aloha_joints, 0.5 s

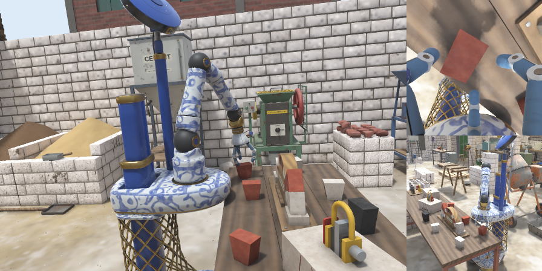R joints -59 15 -6 130 -7 29 131, 289 283 101, 13 4 -99, 32 -95 1, 83, tips 0 -62 146, 38 22 146, -37 22 147. Torso joints 481. Base. Camera 315 -1155 524, -15 97 -19, 99 14 -8
[-1.037, 0.266, -0.098, 2.273, -0.119, 0.501, 2.289, 0.58, 0.000, -0.062, 0.146, 0.038, 0.022, 0.146, -0.037, 0.022, 0.147, 0.481, 0.000, 0.000, 0.000]

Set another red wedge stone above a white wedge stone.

[-1.029, 0.415, -0.106, 2.284, -0.120, 0.339, 2.289, 0.59, 0.000, -0.062, 0.146, 0.038, 0.022, 0.146, -0.037, 0.021, 0.147, 0.481, 0.000, 0.000, 0.000]
